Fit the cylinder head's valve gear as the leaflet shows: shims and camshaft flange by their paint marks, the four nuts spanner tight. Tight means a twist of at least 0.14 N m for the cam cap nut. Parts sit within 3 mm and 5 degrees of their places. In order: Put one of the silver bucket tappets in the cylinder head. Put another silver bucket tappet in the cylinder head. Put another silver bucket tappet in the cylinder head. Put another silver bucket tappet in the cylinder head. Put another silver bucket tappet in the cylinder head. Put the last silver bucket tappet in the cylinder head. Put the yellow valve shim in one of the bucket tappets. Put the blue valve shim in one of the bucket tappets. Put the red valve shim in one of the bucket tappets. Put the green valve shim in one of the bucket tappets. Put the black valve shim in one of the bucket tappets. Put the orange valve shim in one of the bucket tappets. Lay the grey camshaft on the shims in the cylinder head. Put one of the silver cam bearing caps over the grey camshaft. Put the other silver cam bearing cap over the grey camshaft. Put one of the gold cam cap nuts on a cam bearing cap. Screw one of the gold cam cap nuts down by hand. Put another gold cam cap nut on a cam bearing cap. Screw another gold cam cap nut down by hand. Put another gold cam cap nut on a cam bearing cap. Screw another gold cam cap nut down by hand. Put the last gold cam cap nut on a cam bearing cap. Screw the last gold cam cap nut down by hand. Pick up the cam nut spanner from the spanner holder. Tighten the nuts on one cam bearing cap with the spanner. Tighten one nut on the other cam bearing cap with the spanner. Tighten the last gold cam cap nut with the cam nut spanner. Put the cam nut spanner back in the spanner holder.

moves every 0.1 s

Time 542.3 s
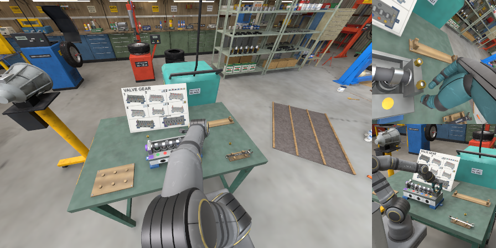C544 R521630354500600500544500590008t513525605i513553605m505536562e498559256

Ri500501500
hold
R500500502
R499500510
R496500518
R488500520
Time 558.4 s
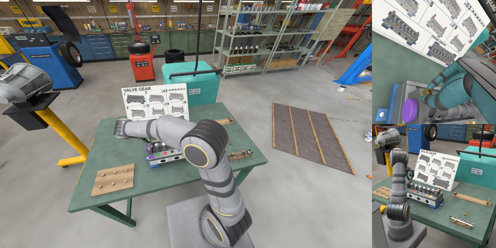C544 R451629352501600499534500594005t511526604i513550606m505538553e510557292

Rt501498500i500503500
Rt501498500i500503500
R501500501i500503500m500500501
R502500500t501500500m500501503
R509500497m500499506
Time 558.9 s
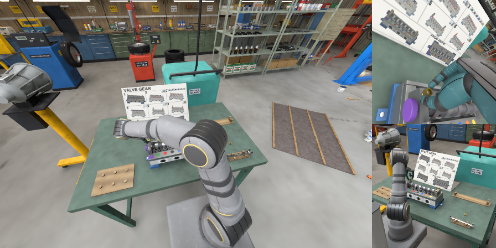C544 R451629352501600499535500594009t512524604i513554606m505538554e510557292

R515500494m500499503
R515499494m500498504
Rm500499503
Rm500500504
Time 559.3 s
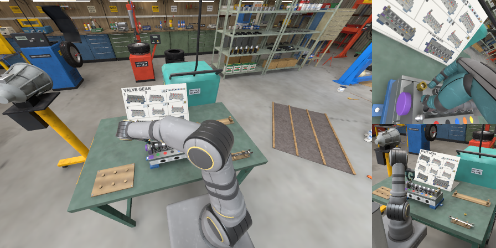C544 R454629351500600499535500594008t513525604i513554606m505536559e513555289

R502500500500500500500m500500502
hold
Rm500500501
R500500502
R498500510
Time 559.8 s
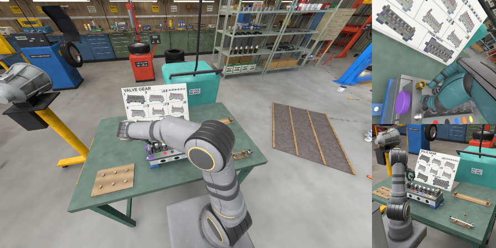C544 R455629350500600499535500594008t513525604i513554606m505536562e513555289

R495500517
R487500517
R480500511
R478500498501500501500
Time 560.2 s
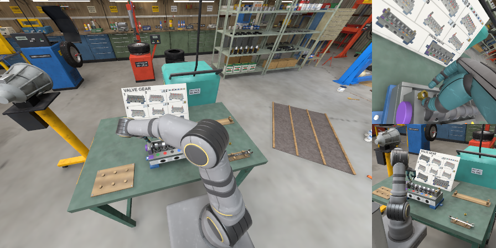C544 R452629354501600499535501594012t507521604i513554606m505536562e510557293

R481500487
R495500480t507506500
R510500479t502502500
R521499489
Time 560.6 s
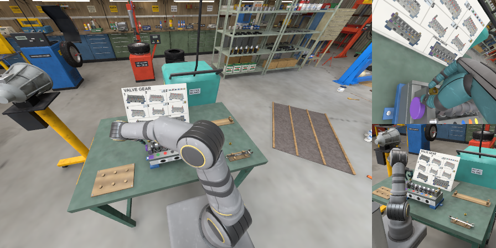C544 R448629350500600500535500594009t514525605i513556606m505536562e509557291

R525500502t499500500
R520499513i499493499
R506499521i499494499e501505512
R491500521i500498500
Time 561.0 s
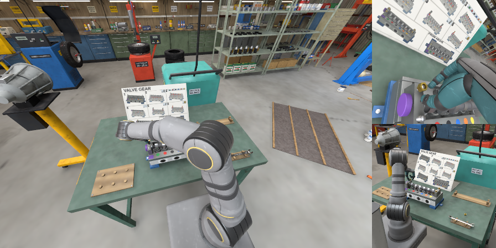C544 R454629351500600500535500594008t513525605i513554606m505536562e512556290

R481501513i500501500
R479500499i500501500
R481500487
R495500480t506506499
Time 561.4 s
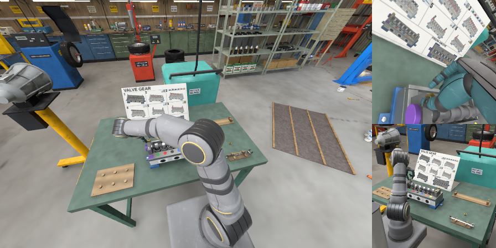C544 R449629353500600500535500594010t511523605i513554606m505536562e509559294

R510499479t502502500
R521499489
R526500502t499500500
R520500513i499493499
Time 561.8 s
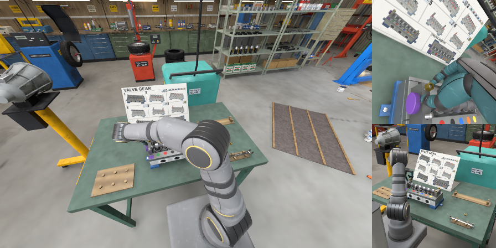C544 R452629349500600500535500594010t513525605i513558606m505536562e512556290

R507499522i500494499
R491500521i500498499
R481500513i500501500
R479500498i500501500
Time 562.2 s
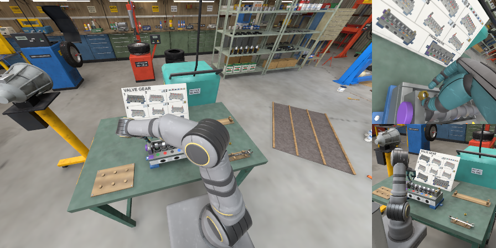C544 R452629354500600500535500594012t507521605i513553605m505536562e510557293

R482500487t507505499
R495500480t507506499
R509500479t502502500
R520499489
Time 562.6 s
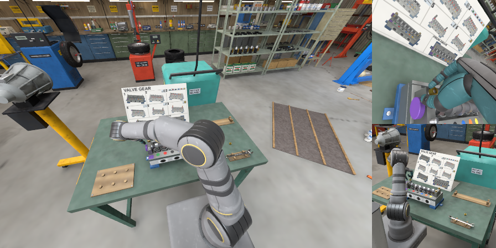C544 R448629350499600501535500594008t514525604i513556606m505536562e510557292

R525500502t499499500
R520500513
R507499521i499494499
R491500521i500498500
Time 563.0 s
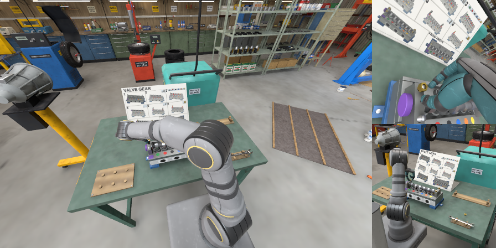C544 R454629351500600500535500594008t513524604i513555605m505536562e512556291

R481500513i501500500
R479500498i500501500
R482500487t506505500
R496500480t505506500
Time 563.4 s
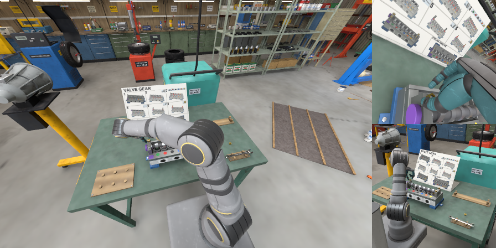C544 R448629353500600500535500594010t512523604i513554605m505536562e509558293

R511500479t501502500
R521499489
R525500502
R519500513i499493499
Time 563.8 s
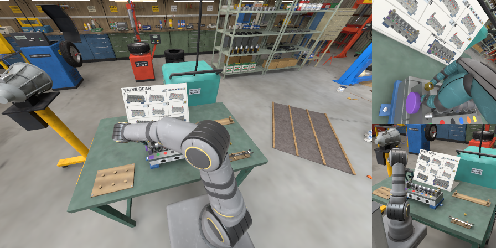C544 R452629349500600500535500594010t513525604i513558606m505536562e512556289

R507500522i500494499
R491501521i500498500
R481500513
R479499498i500501500
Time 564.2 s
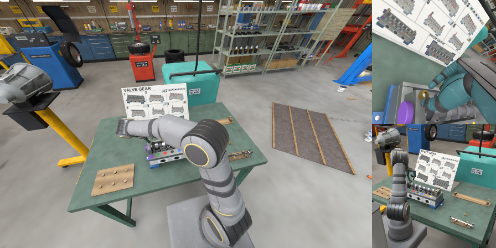C544 R453630354500600500535500594011t509521605i513553605m505536562e510557293

R482500487
R496500480t506506499
R510500479t502502500
R520499489t500501500
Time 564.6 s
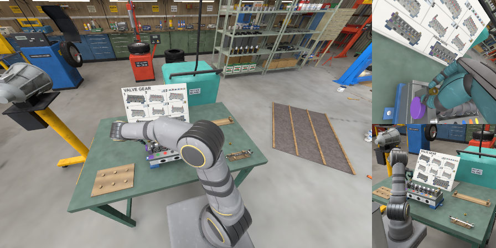C544 R448629350500600500535500594009t514525604i513556606m505536562e509557291

R525500502t499500500
R519499513i499493499
R506499522i500494499
R491500521i500498500
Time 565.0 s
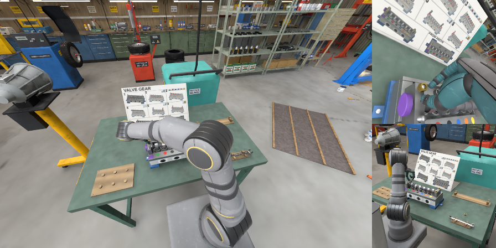C544 R454629351500600500535500594008t513525604i513554605m505536562e512556290

R481501513
R479500498t502502500i500501500
R482500487e493504504
R496500480t506506500
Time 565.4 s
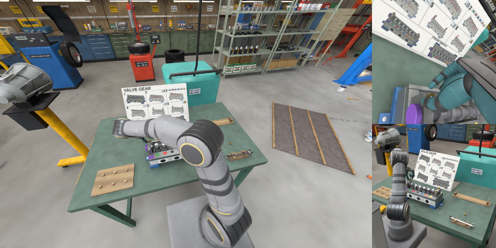C544 R448630353500600500535500594010t512523605i513554605m505536562e508558293

R510500479t502502500
R521499490t500501500
R526500502t499499500
R520500513i499493499
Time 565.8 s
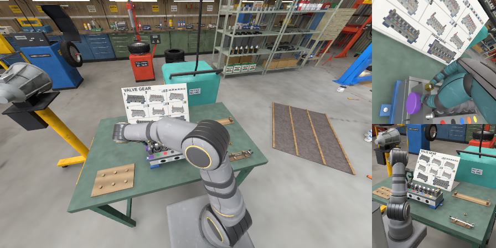C544 R452630349500600500535500594010t513525605i513558606m505536562e512556290

R507499521i500494499
R491500521i500498500
R481500513
R478500498i500501500
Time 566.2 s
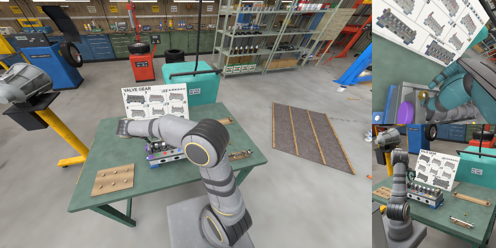C544 R452630354500600500535500594012t508520605i513553606m505536562e510557293

R482500487t506505499
R496500480t506507499
R510499479t502503500
R521499489t499500500
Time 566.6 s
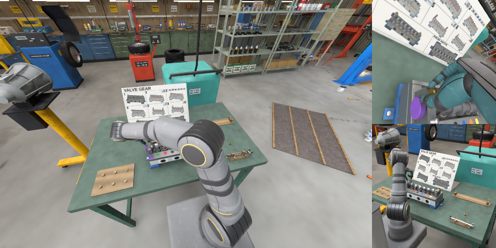C544 R449630350500600501535500594008t514526604i513556606m505536562e510557292

R525500500t499499500
R522500504i499493499
Ri500494499
Ri500499500
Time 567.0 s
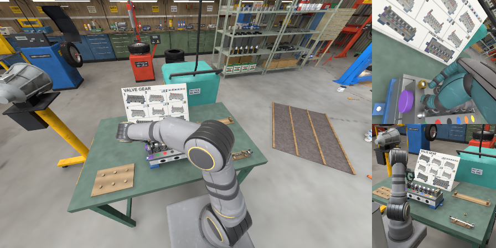C544 R454630350500600500535500594008t513525604i513554605m505536562e513555289

hold
hold
hold
R499500510
R495500518
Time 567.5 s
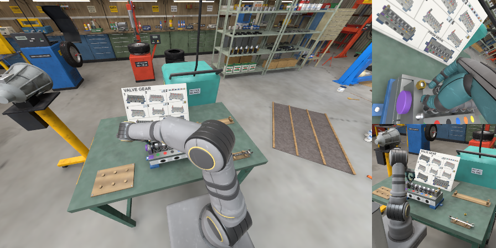C544 R455630350500600500535500594008t513525604i513554606m505536562e513555290

R487500519
R480500512
R478499498500500500500
R482499487t506505500
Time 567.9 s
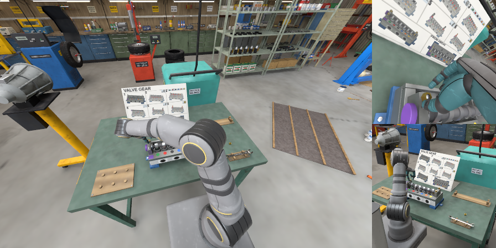C544 R450630354500600500535500594013t508520605i513554606m505536562e509558294

R495500480t506507500
R510500479t502502500
R520499489
R525500501t499499500
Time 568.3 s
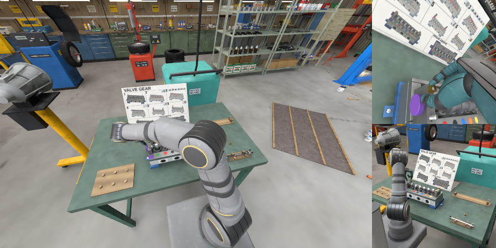C544 R449630349500600500535500594009t514525605i514558606m505536562e510557291

R519500513i499493499
R507499522i500494499
R491500521i500498500
R481500513
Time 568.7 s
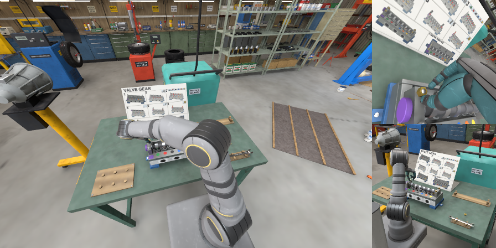C544 R454630353500600500535500594008t513524605i513553606m505536562e511557292

R479500498i500501500
R482500487t506505499
R496500480t506506499
R510499479t502502500
